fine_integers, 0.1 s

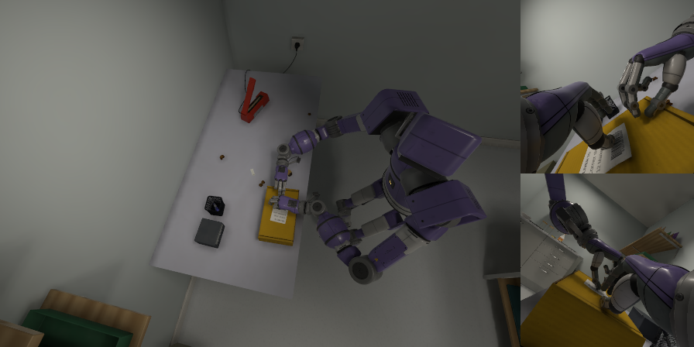R 483 -108 851, 23 70 -68, 21 65 73, 10, tips 15 37 123, 23 62 125, 7 62 125, -10 41 66. L 521 -48 864, 53 -22 -82, -75 33 -57, 40, tips 8 -18 123, 24 -73 125, 6 -72 125, -10 -40 66. Base. Camera 570 347 1972, 0 -46 -89, -99 14 -8
48344,-10751,85135,4366,27281,11923,958,1543,3723,12271,2309,6161,12487,654,6200,12474,-1023,4052,6570,52138,-4807,86354,-14838,22669,-7016,3967,784,-1769,12278,2376,-7252,12519,603,-7221,12484,-1001,-4024,6607,0,0,0

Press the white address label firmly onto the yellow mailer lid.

48375,-10673,84682,4390,27315,11876,2681,1444,1966,12575,2309,6119,12487,650,6153,12468,-1028,4119,6505,51832,-5579,87069,-14927,22679,-7124,6905,2507,244,12334,2376,-8217,12517,602,-8184,12482,-1001,-4041,6551,-8,-1,1
